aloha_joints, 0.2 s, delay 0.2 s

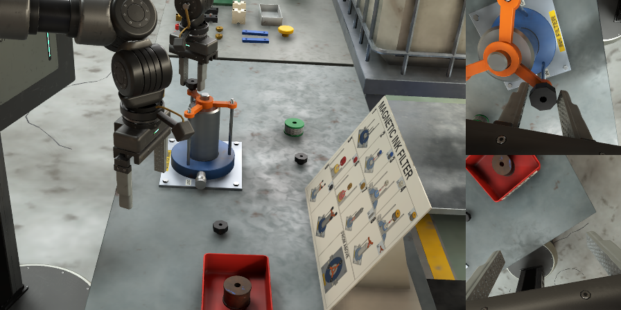R joints 132 24 -129 89 -72 38 148, 563 -266 283, 0 0 -100, 0 -100 0, 110. L joints 130 41 -120 134 -68 20 79, 403 272 200, 0 0 -100, -98 18 0, 39. Torso joints 661. Base. Camera 1039 -1116 947, -30 80 -53, 92 38 5
[2.272, 0.709, -2.088, 2.332, -1.191, 0.351, 1.374, 0.36, 2.307, 0.416, -2.255, 1.554, -1.250, 0.667, 2.584, 1.00, 0.661, 0.000, 0.000, 0.000]

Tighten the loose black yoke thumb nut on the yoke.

[2.278, 0.707, -2.094, 2.331, -1.186, 0.353, 1.979, 0.00, 2.308, 0.415, -2.256, 1.552, -1.251, 0.669, 2.583, 1.00, 0.660, 0.000, 0.000, 0.000]
